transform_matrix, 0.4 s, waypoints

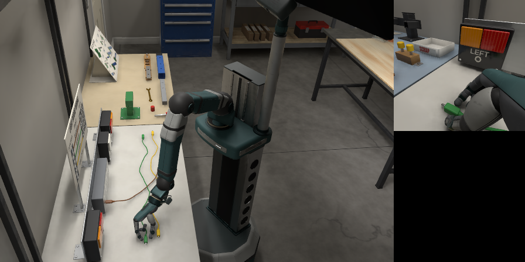R 614 192 16, 23 55 -81, 92 -38 0, 11, tips 16 28 124, 16 65 125, 7 43 74. Base. Camera 1075 1021 1256, -52 -61 -59, -78 63 4
matrix: 0.307 0.924 0.229 0.614 0.744 -0.383 0.547 0.192 0.593 0.002 -0.805 0.016; gripper: 0.011; thumb: 0.016 0.028 0.124; index: 0.016 0.065 0.125; middle: 0.007 0.043 0.074
base: 0.000 0.000 0.000

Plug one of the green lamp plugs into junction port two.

matrix: 0.305 0.924 0.230 0.615 0.745 -0.382 0.548 0.192 0.594 0.004 -0.805 0.013; gripper: 0.004; thumb: 0.015 0.033 0.124; index: 0.015 0.060 0.126
